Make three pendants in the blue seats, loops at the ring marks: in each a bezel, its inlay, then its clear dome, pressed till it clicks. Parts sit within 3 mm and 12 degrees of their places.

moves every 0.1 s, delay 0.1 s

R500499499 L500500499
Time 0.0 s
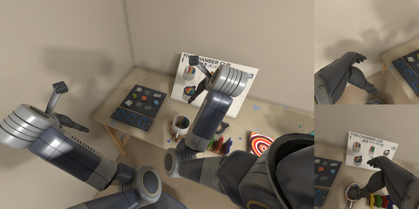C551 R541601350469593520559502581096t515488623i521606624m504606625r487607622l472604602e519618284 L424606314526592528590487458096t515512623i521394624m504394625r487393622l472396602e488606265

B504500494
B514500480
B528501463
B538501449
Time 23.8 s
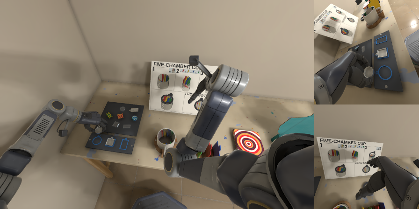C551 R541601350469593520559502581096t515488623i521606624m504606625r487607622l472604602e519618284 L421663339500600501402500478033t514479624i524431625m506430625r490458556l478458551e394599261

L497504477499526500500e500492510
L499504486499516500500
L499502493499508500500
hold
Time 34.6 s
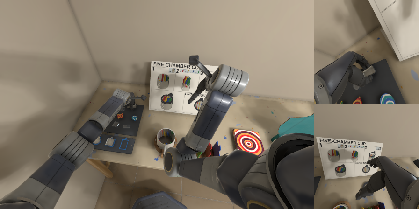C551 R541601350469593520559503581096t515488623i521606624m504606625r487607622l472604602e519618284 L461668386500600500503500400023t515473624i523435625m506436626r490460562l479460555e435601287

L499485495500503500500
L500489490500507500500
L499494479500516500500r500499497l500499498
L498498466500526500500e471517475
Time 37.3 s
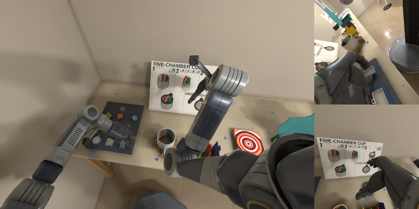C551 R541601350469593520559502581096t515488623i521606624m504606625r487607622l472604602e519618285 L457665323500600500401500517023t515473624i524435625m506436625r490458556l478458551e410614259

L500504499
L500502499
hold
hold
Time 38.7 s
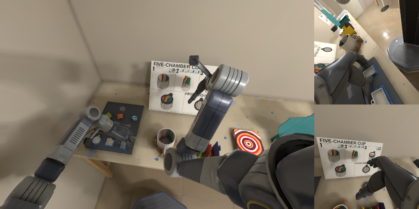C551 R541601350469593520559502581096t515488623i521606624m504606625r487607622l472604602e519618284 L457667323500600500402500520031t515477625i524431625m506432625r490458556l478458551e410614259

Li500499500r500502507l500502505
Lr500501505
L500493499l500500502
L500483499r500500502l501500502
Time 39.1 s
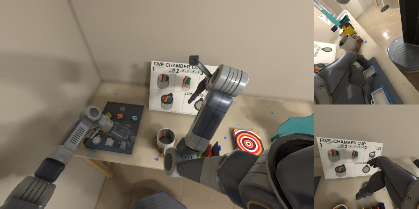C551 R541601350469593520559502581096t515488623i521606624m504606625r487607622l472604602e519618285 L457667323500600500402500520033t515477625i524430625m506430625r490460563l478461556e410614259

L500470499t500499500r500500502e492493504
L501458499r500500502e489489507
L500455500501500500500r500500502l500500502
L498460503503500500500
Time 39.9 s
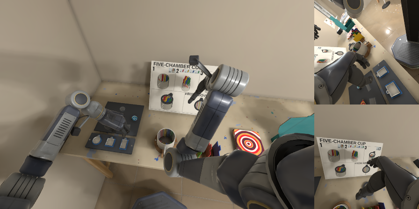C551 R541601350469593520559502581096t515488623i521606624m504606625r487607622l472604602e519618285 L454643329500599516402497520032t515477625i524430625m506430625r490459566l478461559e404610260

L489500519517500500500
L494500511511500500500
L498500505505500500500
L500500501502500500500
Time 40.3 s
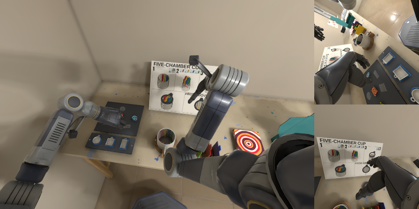C551 R541601350469593520559502581096t515488623i521606624m504606625r487607622l472604602e519618285 L450643337501594535402494519032t515477625i524430625m506430625r490459566l478461559e405611257

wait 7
L501499499
hold
hold
hold
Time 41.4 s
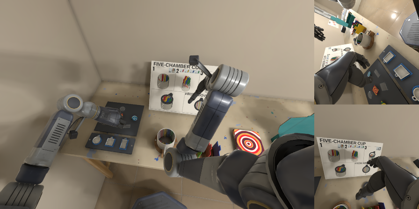C551 R541601350469593520559502581096t515488623i521606624m504606625r487607622l472604602e519618285 L450643338501593537402494519032t515477625i524430625m506430625r490459566l478461559e405612256

Lt500501500i500498501
Lt499509501i498489502m499509494
Lt499521502i496477502m499522478
Lt500530499i496471498m499526459
L501500499t500527497i496476496m499517461
Lm500504474
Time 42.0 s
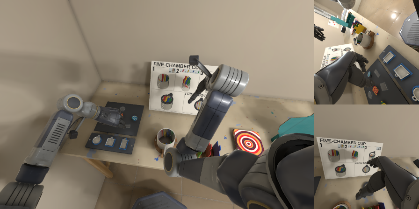C551 R541601350469593520559502581096t515488623i521606624m504606625r487607622l472604602e519618285 L450643338501593537402494519056t515501626i521404626m504455594r490459566l478461559e405612256

Lt500507498i495494498m501500488
Lm501500495
hold
hold
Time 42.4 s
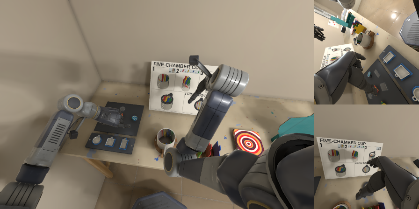C551 R541601350469593520559502581096t515488623i521606624m504606625r487607622l472604602e519618285 L450643338501593537402494519071t515512623i516394623m506456575r490459566l478461559e405612256

hold
L501499500500498500500t500489501i500513502
L502499503499494499500t501484500i500518498
L506499508497487498500t500485497i500516496
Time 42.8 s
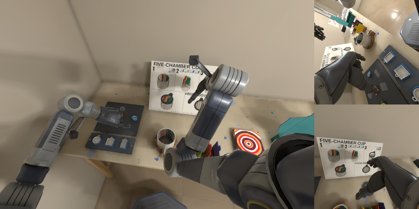C551 R541601350469593520559502581096t515488623i521606624m504606625r487607622l472604602e519618285 L450643338500593536401495515056t515502624i515406625m506457575r490459566l478461559e405612256

L509499514496479497500t500488491i500513486e505501504
L511499518496472497500t501487484i501512485e507502504
L513499520496468497500t501490486i501511488e510504505
L514499521497466498500t500493495i500499500e512504507
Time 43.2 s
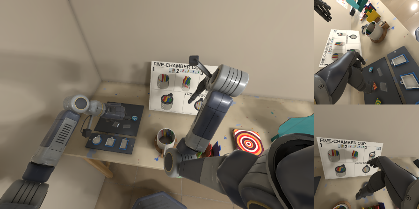C551 R541601350469593520559502581096t515488623i521606624m504606625r487607622l472604602e519618284 L455643346492596528403499476030t516485610i516424608m506457575r490459566l478461559e409613258

L514499521498466499500t499497498i500503498m500500498r500500498l501500499e513503509
L514499521499466499500t500498498i501503499m500500499r500501500l501500500e515502512
L513501521500466500500i500502497
L513507522501466501500t500498499i500502500r500500501l500500501
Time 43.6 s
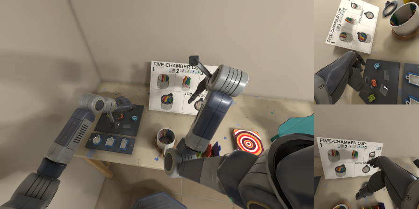C551 R541601350469593520559502581096t515488623i521606624m504606625r487607622l472604602e519618284 L460644355481597518427499431026t516482607i516426607m506457574r490460566l479461559e415614264

L513515522502466502500t500499500i500501500
L512528519503468503500t500497499i500504499m500500499r500499498l500500499
L511540516503473504500t500500499i500501500m500500501r500500499l501500500
L507543511502482503500t500497499i500503499m500500499r500500499l500500499
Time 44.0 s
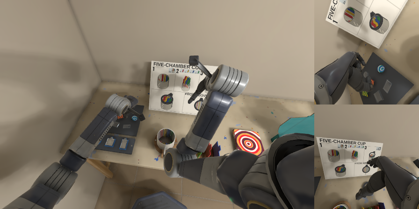C551 R541601350469593520559502581096t515488623i521606624m504606625r487607622l472604602e519618284 L465655364471595509466499406022t516480606i517428607m506457573r490460565l479461559e426615270

L503539505502489502500t501499501i500499501m500500501r500500501l500500501
L501527501
L500514499
Li500499500
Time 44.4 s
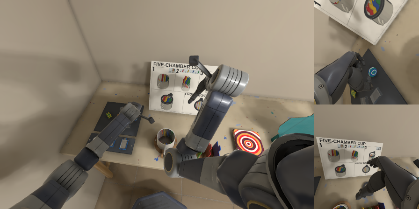C551 R541601350469593520559502581096t515488623i521606624m504606625r487607622l472604602e519618284 L466667365469595508475500403022t517479607i517428608m506457574r490460566l478461560e431616271

L500501499500500500500
hold
L500499499
hold
hold
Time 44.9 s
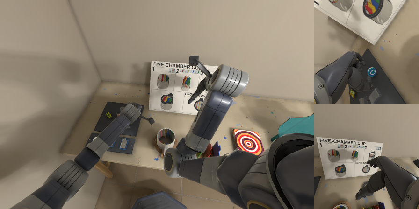C551 R541601350469593520559502581096t515488623i521606624m504606625r487607622l472604602e519618284 L466667365469595508475500403022t517479607i517427608m506457574r490460566l478461560e431616271

hold
hold
L499499499
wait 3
Le494495505
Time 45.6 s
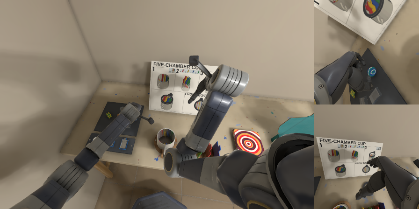C551 R541601350469593520559502581096t515488623i521606624m504606625r487607622l472604602e519618284 L465667365469595508475500403022t517479607i517427608m506457574r490460566l478461560e431616270

Le487489510
Le485486513
Le485484514
Le486482515
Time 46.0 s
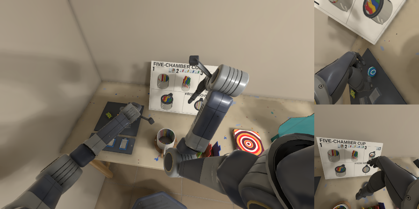C551 R541601350469593520559502581096t515488623i521606624m504606625r487607622l472604602e519618284 L465667365469595508475500403022t517479607i517427608m506457574r490460566l478461560e425610275

Le487480515
L500499499e489479515
Le490478516
Le492477516
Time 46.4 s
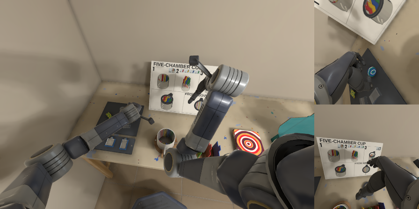C551 R541601350469593520559502581096t515488623i521606624m504606625r487607622l472604602e519618284 L466668365469595508475500403022t517479607i517427608m506457574r490460566l478461560e421604280

Le494476516
Le497479513
L500499499
hold
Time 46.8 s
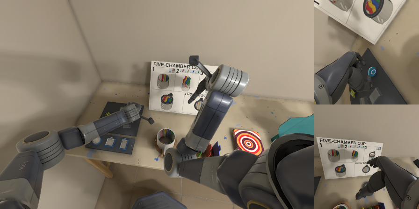C551 R541601350469593520559502581096t515488623i521606624m504606625r487607622l472604602e519618284 L465668365469595508475500403022t517479607i517427608m506457574r490460566l478461560e418594286

hold
hold
L500503498500498500500
L500507498500496500500
L501510498
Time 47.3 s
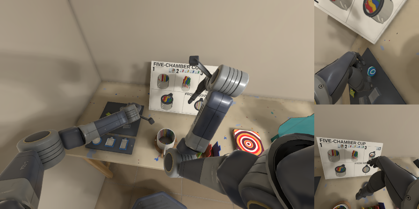C551 R541601350469593520559502581096t515488623i521606624m504606625r487607622l472604602e519618284 L465669365469595507478500402022t517479607i517427608m506457574r490460566l478461560e419595286

L500510498
L500508499
L500505499
L500502499
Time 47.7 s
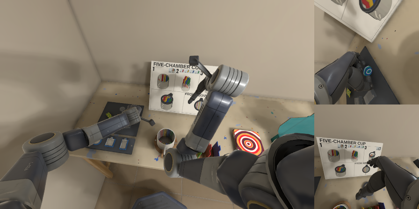C551 R541601350469593520559502581096t515488623i521606624m504606625r487607622l472604602e519618284 L465673365469595506479500402022t517479607i517427608m506457574r490460566l478461560e420596286

L500501499
hold
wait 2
Lt500495500i500505500
hold
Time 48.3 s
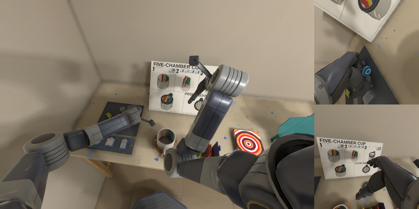C551 R541601350469593520559502581096t515488623i521606624m504606625r487607622l472604602e519618284 L465673365469595507479500402022t517479607i517427608m506457574r490460566l478461560e420597286

Li500505500
Lt500501499i500501499
Lt500500499i501502499m500500498r500500498l500500499
Li500502499m500500497r500500497l501500497
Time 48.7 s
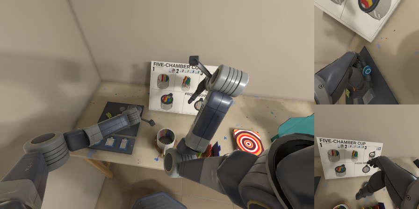C551 R541601350469593520559502581096t515488623i521606624m504606625r487607622l472604602e519618284 L465673365469595507479500402016t517475607i517431608m506457574r490460566l478461560e420597286

L500498499t500499499m500500497
L500494499t500498500i500503500m500500497r500500497l501500497
L500490499m500500497l500499498
L500487499r500499498e496493504
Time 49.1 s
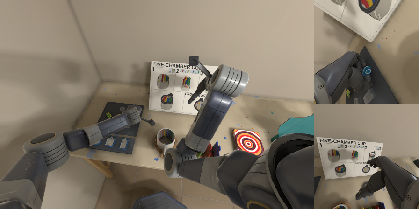C551 R541601350469593520559503581096t515488623i521606624m504606625r487607622l472604602e519618284 L465672365469595507479500402016t517476606i517432608m506457570r490460563l479461556e420596286

L498487498500499500500t500498499
L496489496r500499499
L487493489500498497500
L475496481500497494500
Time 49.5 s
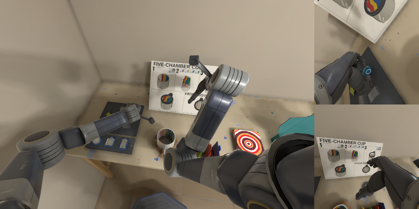C551 R541601350469593520559503581096t515488623i521606624m504606625r487607622l472604602e519618284 L464667364469595506480500402016t517475607i517432608m506457569r490459561l479460555e415594284

L465499473500495491500e461507467
L459499468500494489500e458507458
L456499465499494489500e459506451
L455500464499494489500e463503449
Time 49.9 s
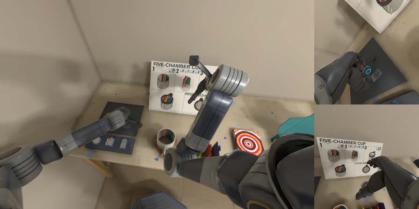C551 R541601350469593520559503581096t515488623i521606624m504606625r487607622l472604602e519618284 L451667354481598505486502401016t517475607i517432608m506457569r490459561l479460555e401597272

L455500465499493489500e467498448
L455500465498493489500
L457501467498494489500
L461502471498495490500
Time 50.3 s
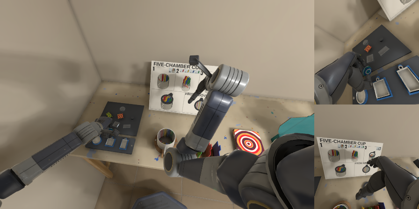C551 R541601350469593520559502581096t515488623i521606624m504606625r487607622l472604602e519618285 L430667337499600502497502400016t517475607i517432608m506457569r490459561l479460555e385596244

L471502478498496493500
L483502487498497496500
L493502494e496493498
hold
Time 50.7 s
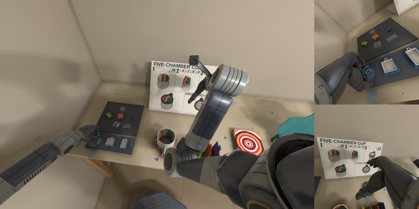C551 R541601351469593520559502581096t515488623i521606624m504606625r487607622l472604602e519618285 L420668329509600500503500400016t517475607i517432608m506457569r490459561l479460555e381592236

hold
hold
hold
hold
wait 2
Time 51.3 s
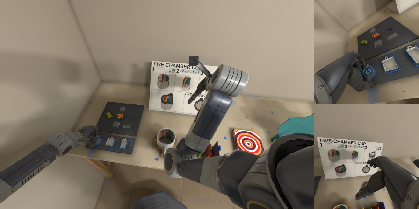C551 R541601350469593520559502581096t515488623i521606624m504606625r487607622l472604602e519618284 L419668329509600500503500400016t517475607i517432608m506457569r490459561l479460555e381592236

Li501504498m500499499
hold
L501499500
hold
hold
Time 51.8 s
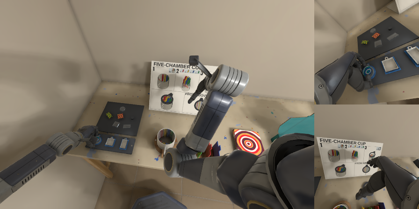C551 R541601350469593520559502581096t515488623i521606624m504606625r487607622l472604602e519618284 L419668329509600500503500400017t517475607i517432608m506456568r490459561l479460555e381592236

hold
L501502499
L502504498
L502504498
L500503499
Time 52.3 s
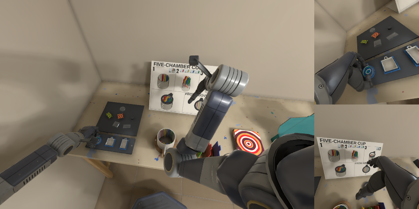C551 R541601350469593520559502581096t515488623i521606624m504606625r487607622l472604602e519618284 L420670329509600500503500400017t517475607i517432608m506456568r490459561l479460555e381593236

hold
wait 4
Lt500499500i500502499
Lt500499500i500501500
Lt500502500i500498500
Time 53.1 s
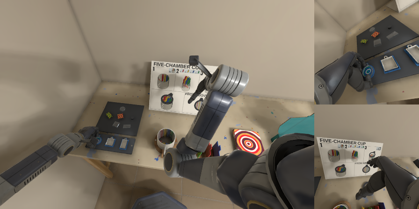C551 R541601350469593520559502581096t515488623i521606624m504606625r487607622l472604602e519618284 L420670329509600500503500400017t517475607i517432608m506456568r490459561l479460555e382593236

Lt500503500i500497500
Lt499505500i499495500
Lt499506500i499493500m500500503r500500502l500500502
Lm500501505r500501503l500501502
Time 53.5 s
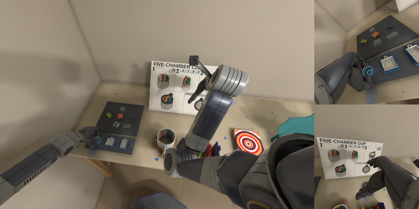C551 R541601350469593520559502581096t515488623i521606624m504606625r487607622l472604602e519618284 L420670329509600500503500400022t517479607i517428608m506456568r490459561l479460555e382593236

Ll500501503
Lm500500503r500501503
Lm500500502
Ll501500501
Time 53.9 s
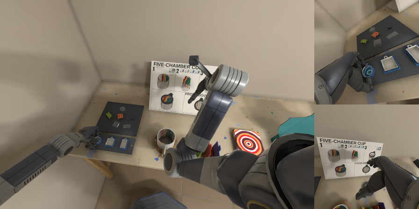C551 R541601350469593520559502581096t515488623i521606624m504606625r487607622l472604602e519618284 L420670329509600500503500400028t516483607i516423608m506457573r490460565l478461558e382593236

hold
L501497499
L501495499
L501492500
L501489500
